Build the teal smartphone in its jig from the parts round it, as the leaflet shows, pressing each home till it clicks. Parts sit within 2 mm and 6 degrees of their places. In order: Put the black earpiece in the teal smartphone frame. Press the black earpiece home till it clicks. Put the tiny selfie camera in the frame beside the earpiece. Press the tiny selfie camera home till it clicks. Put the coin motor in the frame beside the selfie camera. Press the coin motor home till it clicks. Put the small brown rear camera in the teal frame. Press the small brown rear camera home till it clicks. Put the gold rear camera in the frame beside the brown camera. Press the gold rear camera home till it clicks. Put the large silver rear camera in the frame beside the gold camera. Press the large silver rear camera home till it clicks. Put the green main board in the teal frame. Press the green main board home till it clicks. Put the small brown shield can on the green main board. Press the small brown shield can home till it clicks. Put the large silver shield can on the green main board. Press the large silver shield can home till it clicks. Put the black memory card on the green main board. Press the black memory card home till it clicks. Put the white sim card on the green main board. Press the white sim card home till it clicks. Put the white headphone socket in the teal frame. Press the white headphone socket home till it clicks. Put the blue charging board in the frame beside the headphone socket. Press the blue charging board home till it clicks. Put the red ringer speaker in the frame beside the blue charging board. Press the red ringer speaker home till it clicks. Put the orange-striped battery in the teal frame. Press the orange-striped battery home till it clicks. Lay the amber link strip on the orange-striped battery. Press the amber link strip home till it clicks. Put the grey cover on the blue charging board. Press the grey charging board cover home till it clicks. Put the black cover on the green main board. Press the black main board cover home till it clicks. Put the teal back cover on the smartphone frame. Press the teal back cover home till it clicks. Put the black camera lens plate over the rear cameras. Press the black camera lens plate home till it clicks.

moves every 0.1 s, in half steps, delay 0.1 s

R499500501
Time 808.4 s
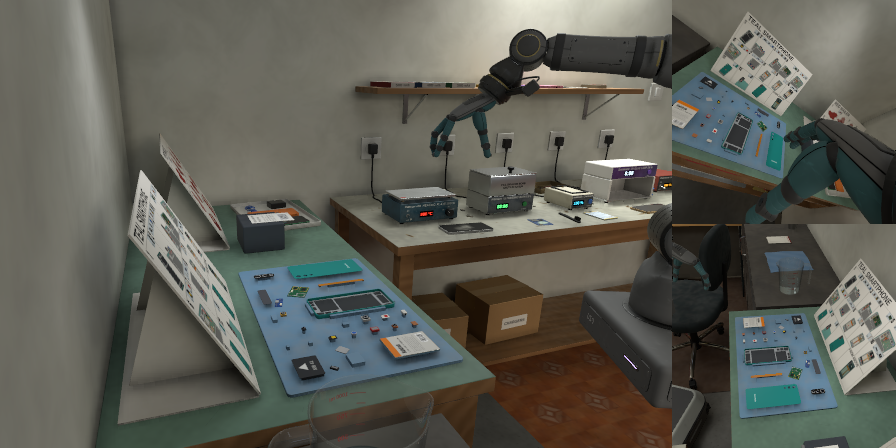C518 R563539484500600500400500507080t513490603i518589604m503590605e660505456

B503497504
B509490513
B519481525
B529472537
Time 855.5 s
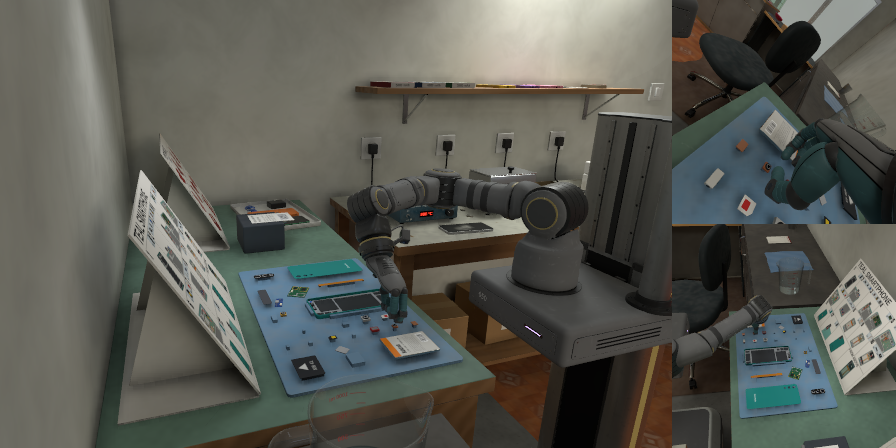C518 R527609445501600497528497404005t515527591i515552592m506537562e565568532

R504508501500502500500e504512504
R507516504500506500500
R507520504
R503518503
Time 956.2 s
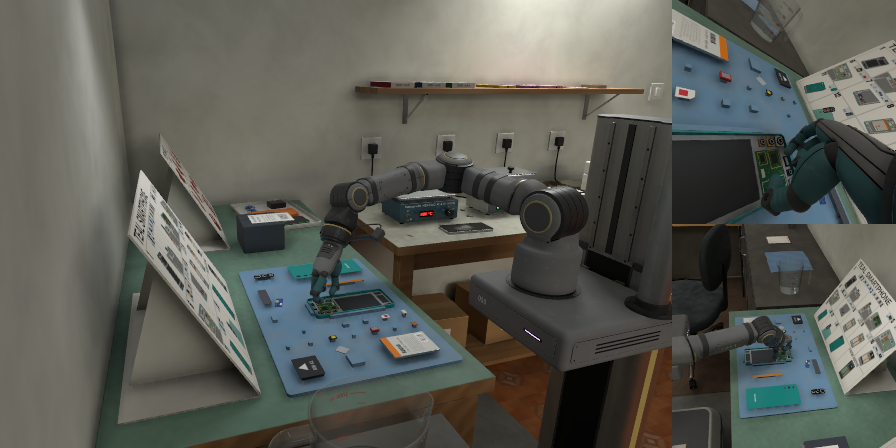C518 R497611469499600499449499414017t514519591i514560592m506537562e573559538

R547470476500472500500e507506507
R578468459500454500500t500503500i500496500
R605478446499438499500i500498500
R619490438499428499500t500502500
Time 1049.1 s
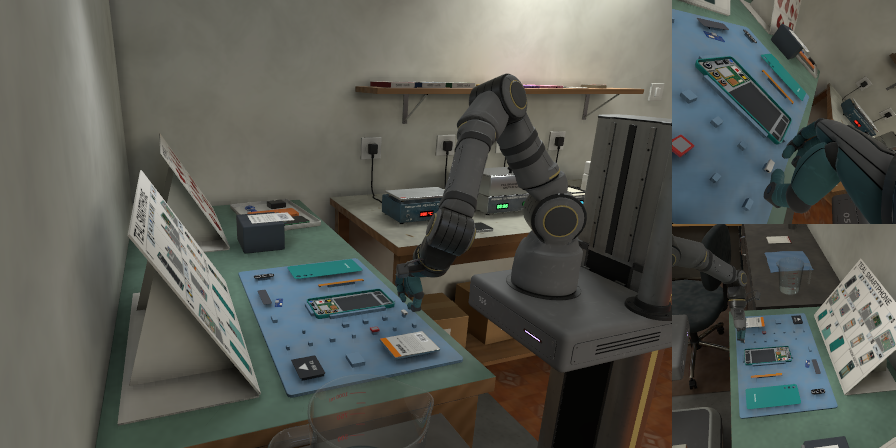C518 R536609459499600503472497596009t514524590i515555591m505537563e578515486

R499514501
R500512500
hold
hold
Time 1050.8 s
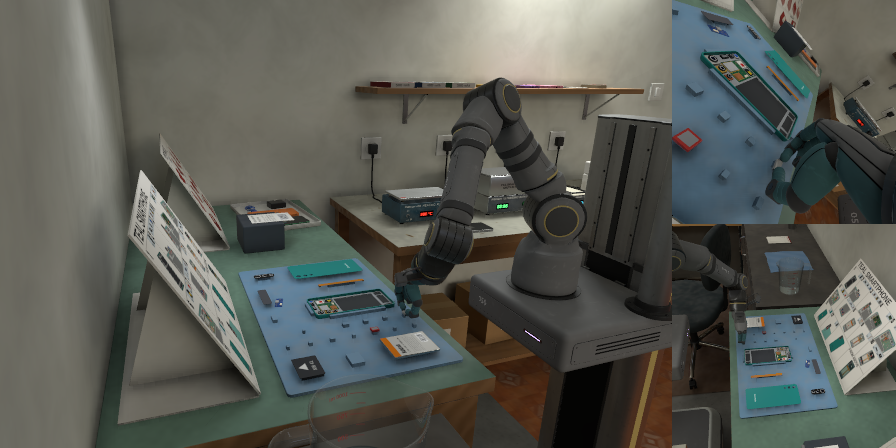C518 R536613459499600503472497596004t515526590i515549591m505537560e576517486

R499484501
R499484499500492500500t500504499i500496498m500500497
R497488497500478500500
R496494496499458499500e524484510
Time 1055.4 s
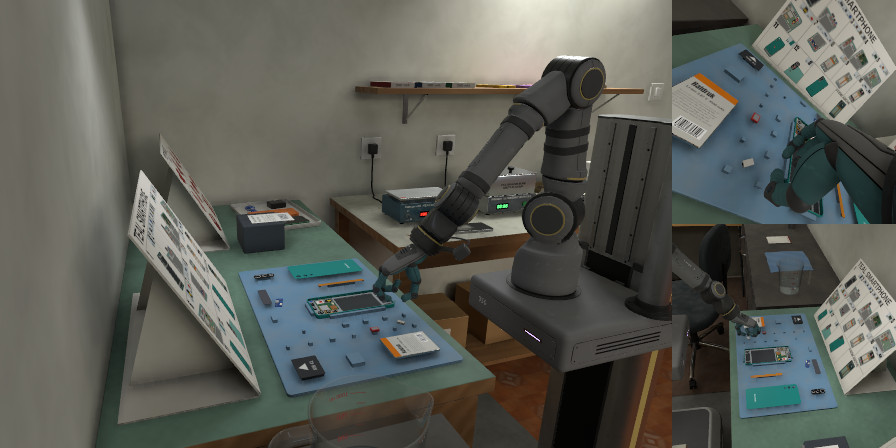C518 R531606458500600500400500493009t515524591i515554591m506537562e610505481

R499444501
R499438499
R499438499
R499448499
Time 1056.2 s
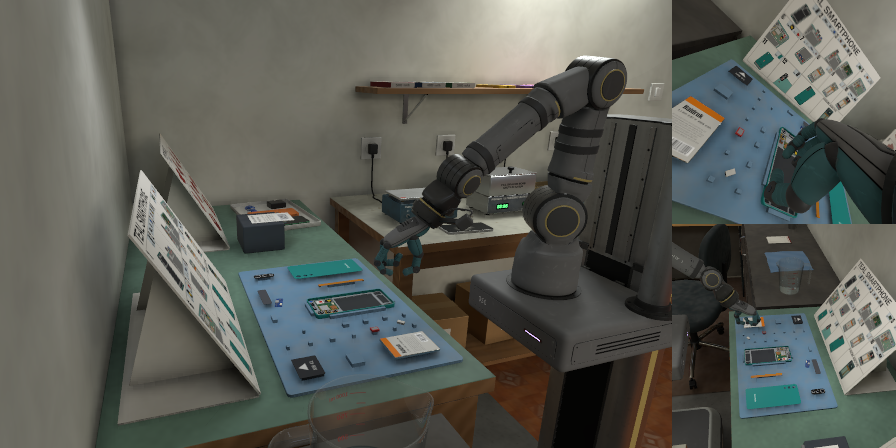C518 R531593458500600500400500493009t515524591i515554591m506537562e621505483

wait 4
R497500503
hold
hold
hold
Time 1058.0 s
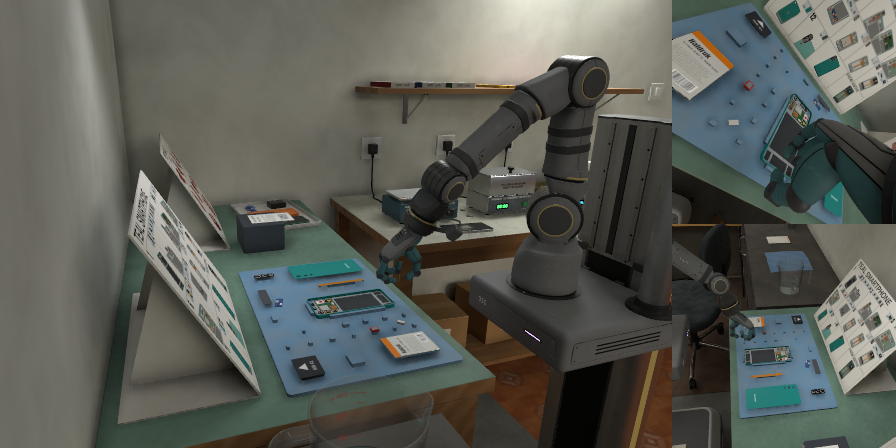C518 R535602471523595522403525493009t515524591i515554591m506537562e612505482

R533526586532492448500e429510554
R527516581527490453500e434514575
R518504572520488460500e446520593
R506490565514488472500e459526609
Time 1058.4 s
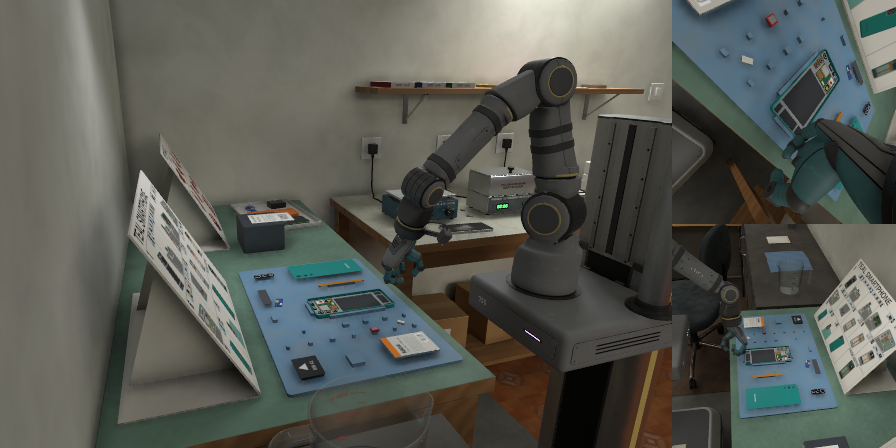C518 R541606485546579540415552495009t515524591i515554591m506537562e601506489

R487486544503488492500e476534623
R469490500487488518500e489542630
R453494445469488542500e497550627
R449486398452488557500e504554615
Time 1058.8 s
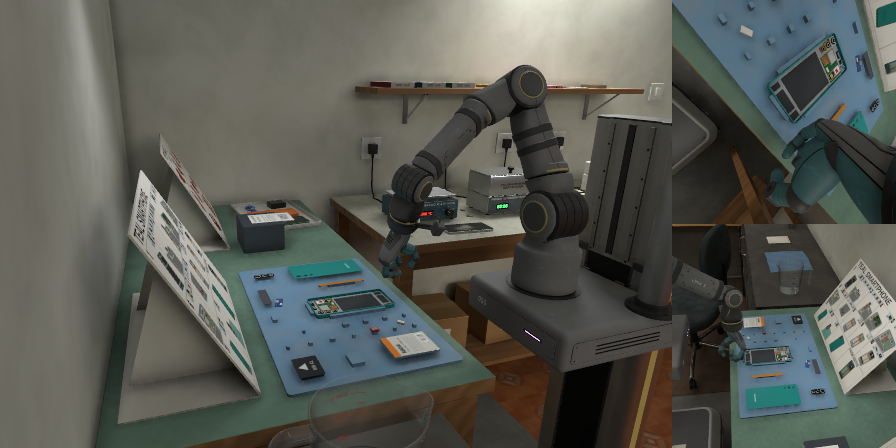C518 R539604491546578543417555490009t515524591i515554591m506537562e596511508

R453468377442488561500e510556600
R462450377441488557500e514554585
R474440393444490548500e516548569
R483442415453492538500e516540552
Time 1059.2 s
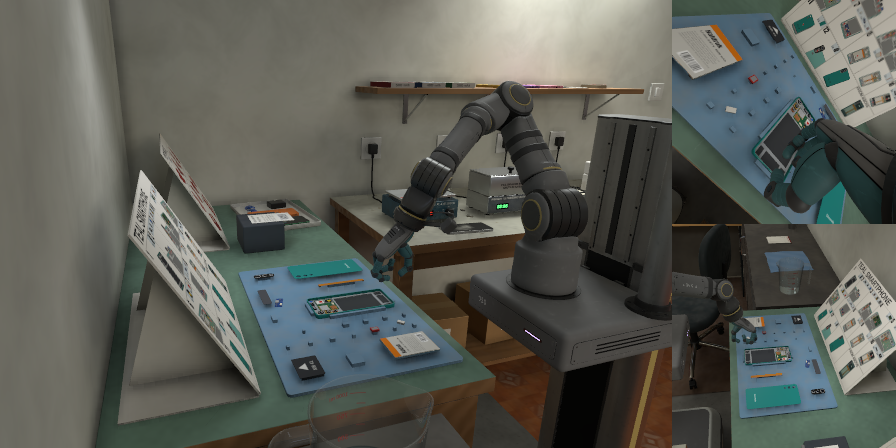C518 R531600472515597519406520473009t515524591i515554591m506537562e597519525

R491454441465494527500e511530537
R496472465
R497486483490498507500
hold
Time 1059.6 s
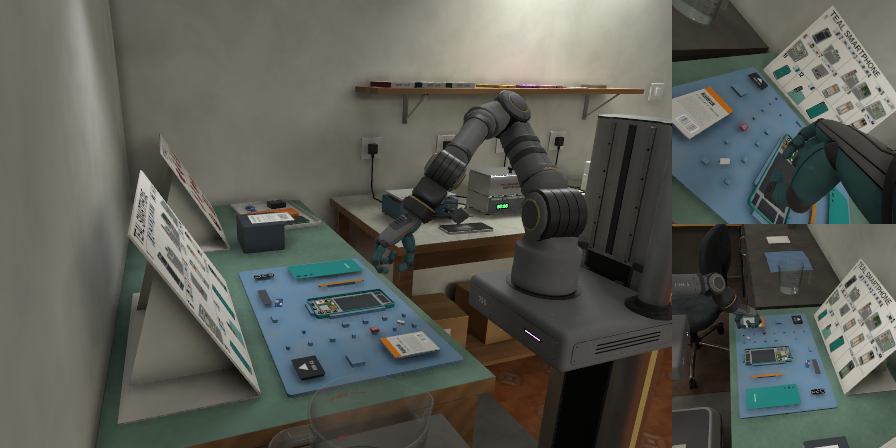C518 R529593462500600501405501468009t515524591i515554591m506537562e599524532

hold
hold
R501500493500486500500t500502499i500499500
R504498487499470501500t501508496i501493497m500500499
R506500477499450501500t500502499i500498500m499500500
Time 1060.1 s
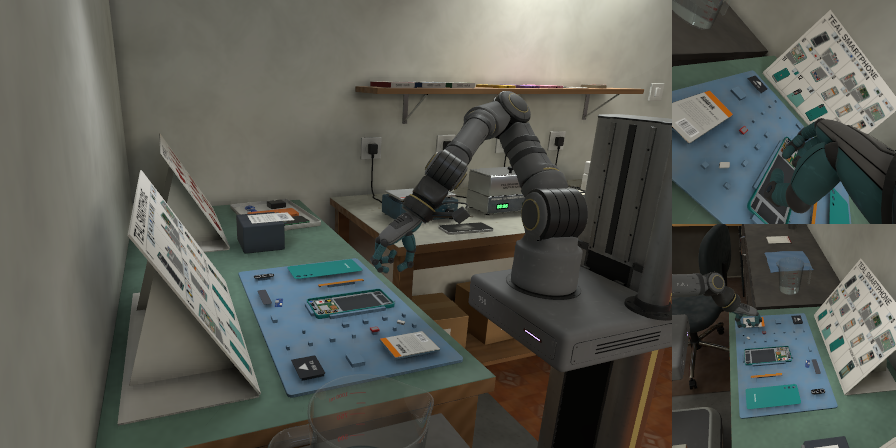C518 R529593461500600500406500467008t515524591i515554591m506537562e599525532

R508512472497436503500t500508497i501493497m500500498
R508548466497426503500t500498502i500502502m500500501
R510584465496424501500t500501500i500497499m500499500e438590534
R508600469497436500500t500496502i499504502m500500501
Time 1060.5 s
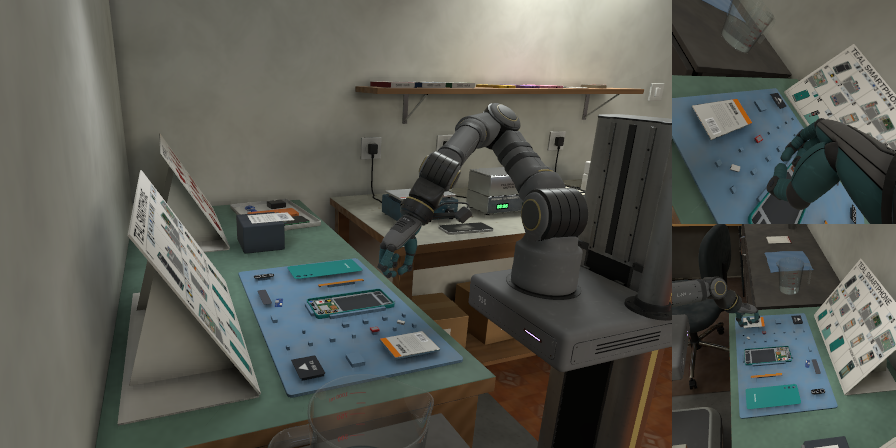C518 R530595457499600499421498439000t515531588i516549590m505537561e595533538

R507592479499454501500
R504560487499474501500
hold
R500510497
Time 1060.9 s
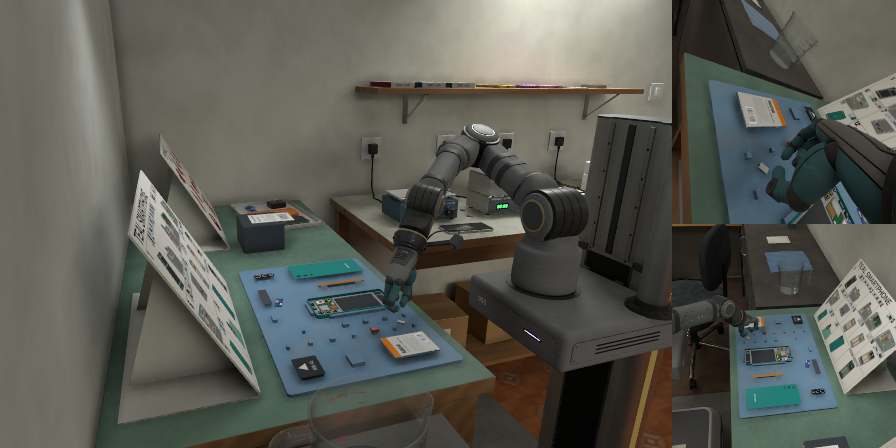C518 R531609453498600498442497418004t515527590i515552591m505537562e586544541

hold
hold
hold
R503508500
R507516499
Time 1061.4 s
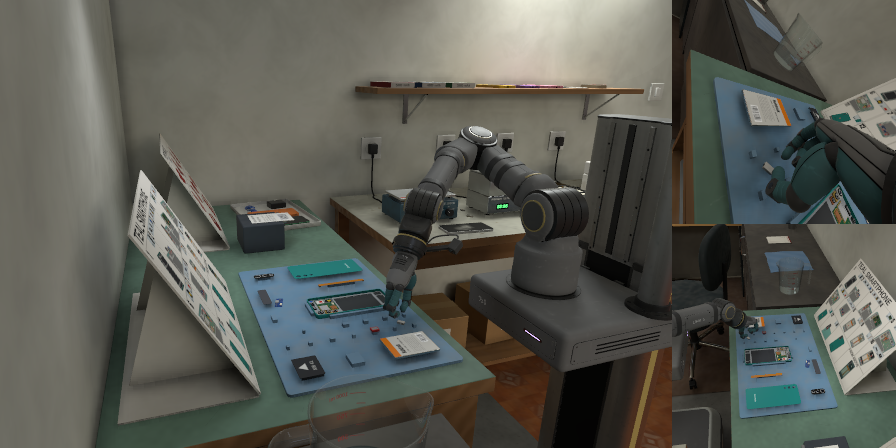C518 R532610453499600497444497418005t515527590i515553592m505537562e586545541

R506520497
R503518497
R501514499
R501512499
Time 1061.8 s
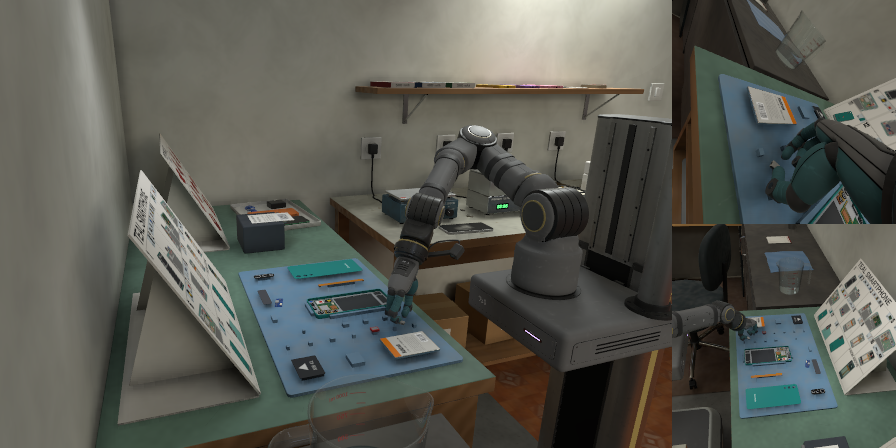C518 R532613452499600497443497418005t515527590i515553592m505537562e585544540

hold
hold
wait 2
Rt500506500i501495500
hold
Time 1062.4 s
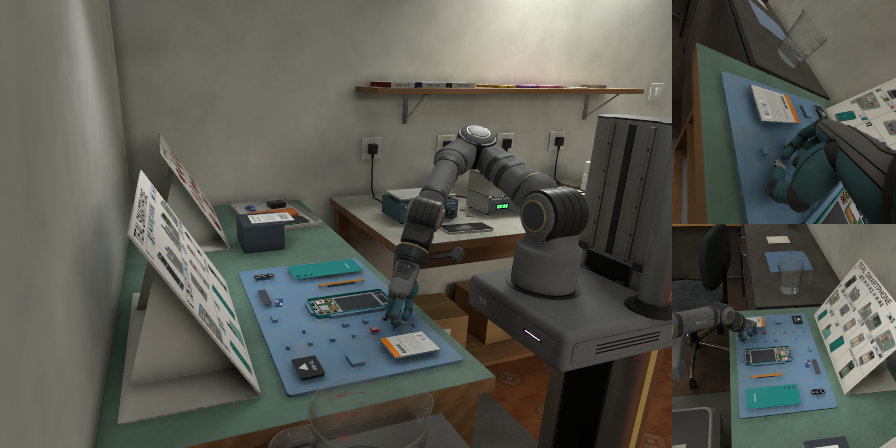C518 R533615452499600497443497418005t515527590i515553592m505537562e585544540

hold
Rt500503500i500495500
Rt500497500i500499500
Rt500500499i500498499
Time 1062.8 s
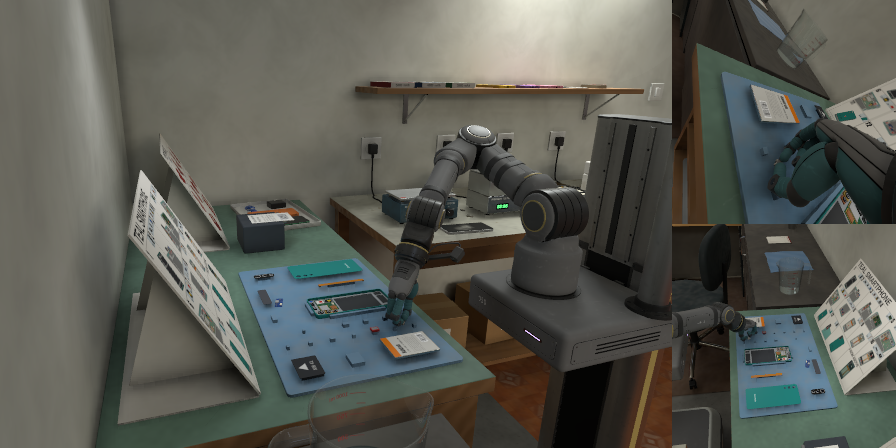C518 R533614452499600497443497418000t515532591i516548592m505537562e585544540

Rt501502497i501497497m500500497
Rt501504498i501496498
Rt500503499
Rt500502499i500498499m500500497
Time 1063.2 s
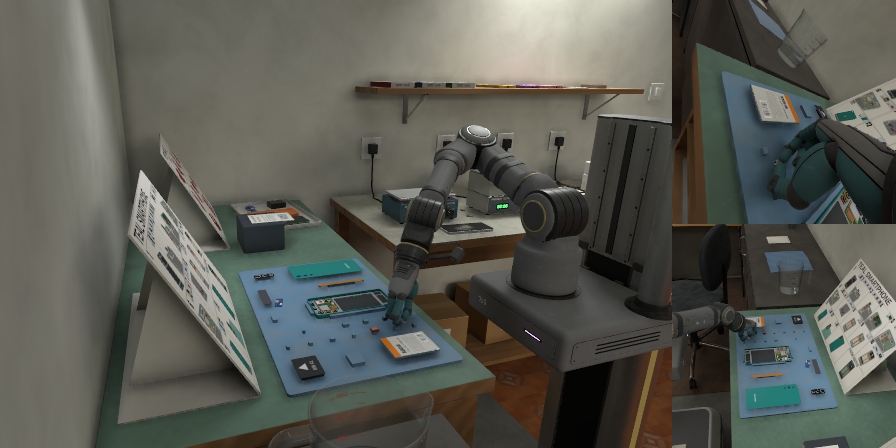C518 R533615452499600497443497418000t515531590i516547591m505537560e585544540

Ri500498499
R499496501503500500500
R499490501
R497484500
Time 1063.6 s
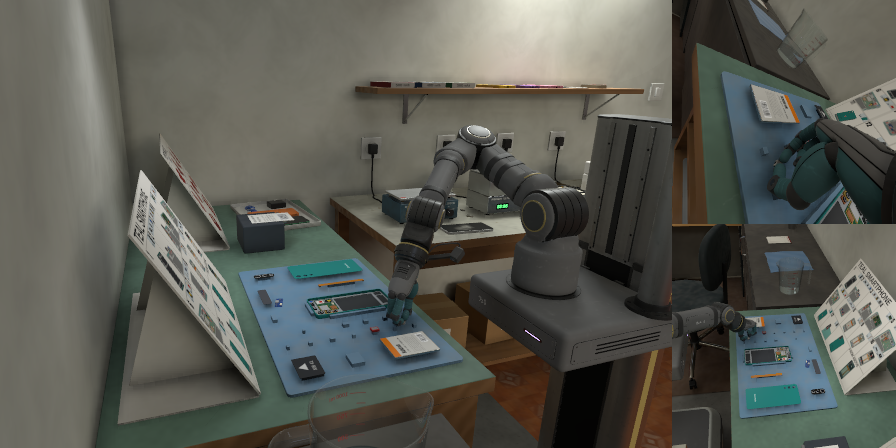C518 R533614452499600497443497418000t515530590i516547591m505537557e585544540

R499480499500498500500
R499480499
R499482501500506500500
R497486506500520500500
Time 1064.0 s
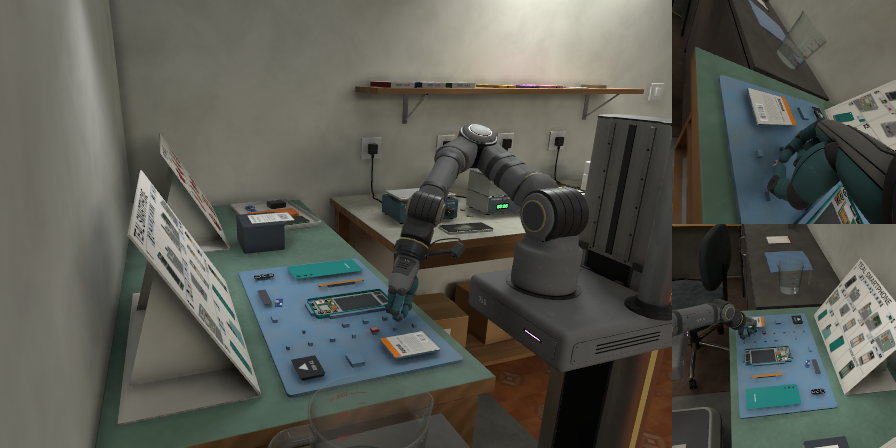C518 R532612452498600498444498417000t515530590i516547591m505537557e585543540

R497492511500538500500e518456484
R497494517500554500500e521444476
R496494518500566500500e517444472
R497496520500574500500e510452470
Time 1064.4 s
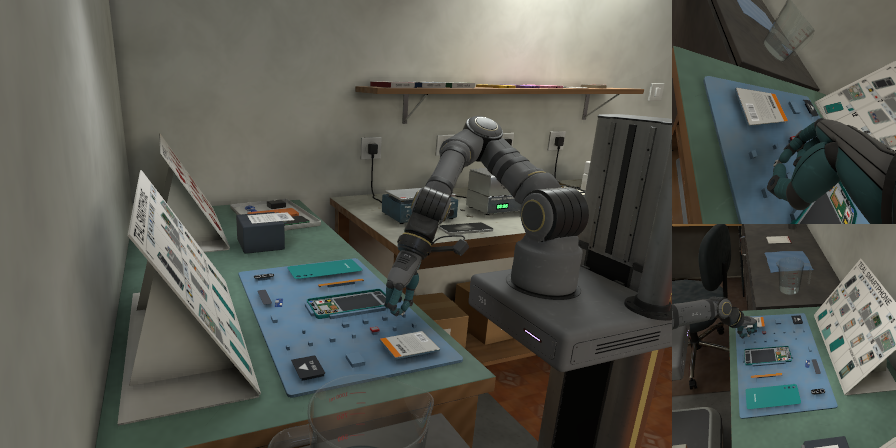C518 R532610454498600499431498428000t515530590i516547591m505537557e588538538

R496496521500576500500
R494496520500578500500
R493496521500578500500
R494496520500578500500
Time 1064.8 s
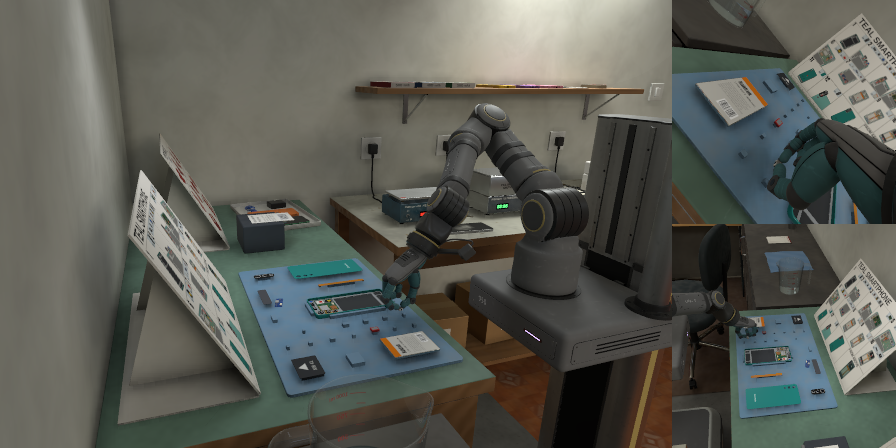C518 R532609457498600500408498461000t515530590i516547591m505537557e589531534

R494498520500578500500
R496498521500576500500
R494500523500576500500
R494502523500576500500
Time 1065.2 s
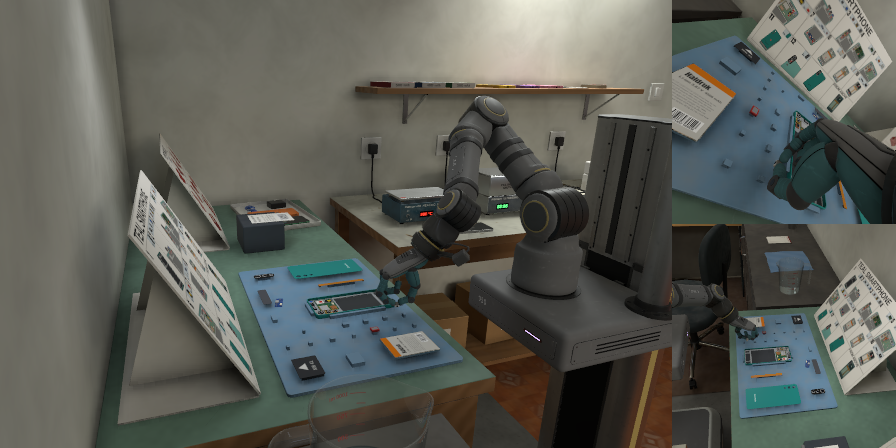C518 R531609460499600500400499503000t515530590i516547591m505537557e584527527

R494504523500578500500
R496504521500576500500e460494449
R496504521500576500500e460500455
R496504521500576500500e460506458
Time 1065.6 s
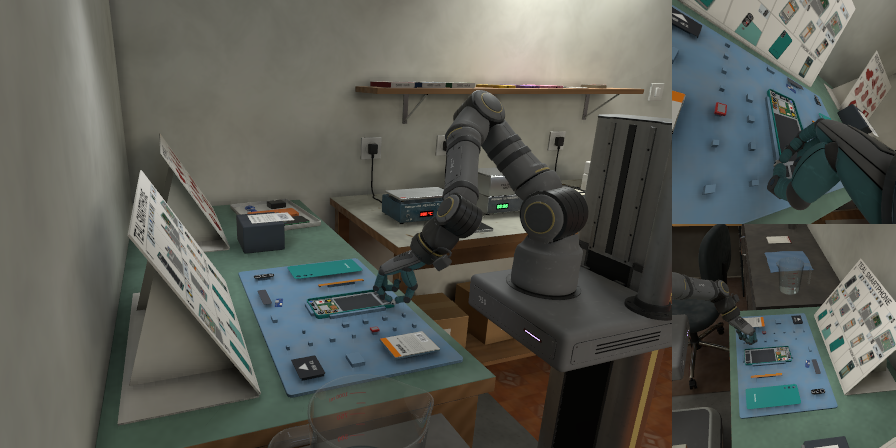C518 R530610464499600500410499544000t515530590i516547591m505537557e579524519

R496506521500576500500e462510459
R496506521500576500500e463512463
R496506521500574500500e466516469
R494506520500570500500
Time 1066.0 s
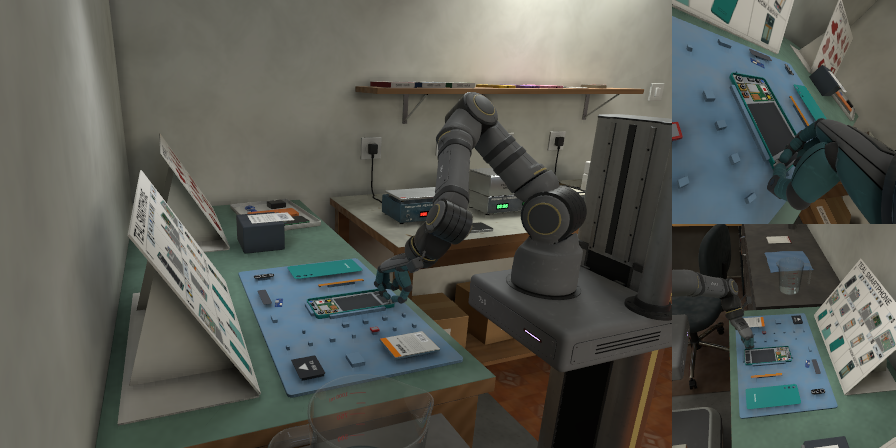C518 R530611467499600500436499577000t515530590i516547591m505537557e573525513

R496506516499558499500
R496506513501544499500
R497504508501528499500
hold
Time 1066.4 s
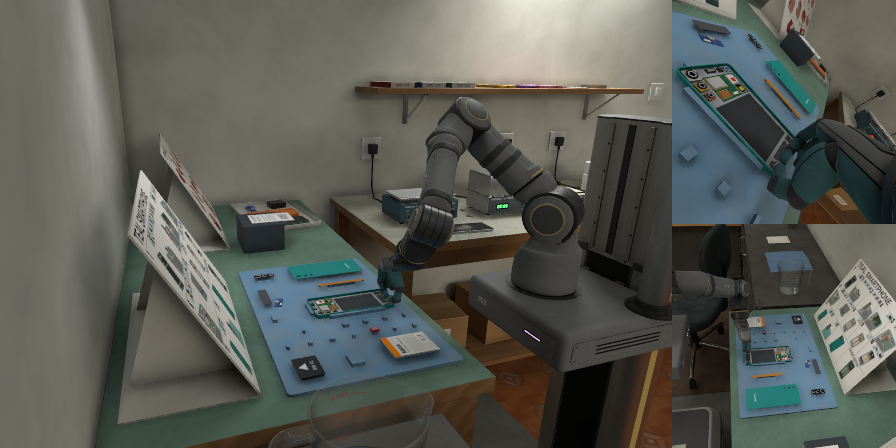C518 R529612470499600500466500594000t515530590i516547591m505537557e569527509

R500500503500506500500
hold
hold
hold
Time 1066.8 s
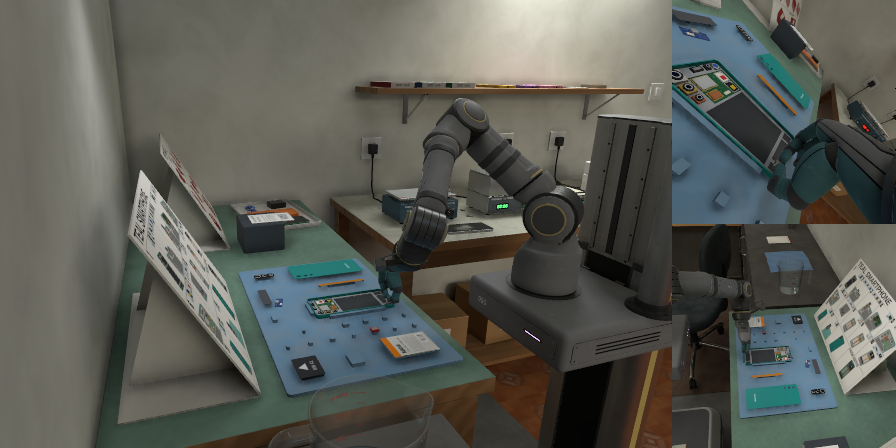C518 R529612471499600501473499596000t515530590i516547591m505537557e568528508

R500502500499502499500
R500506500
R500508500
R499508501
hold
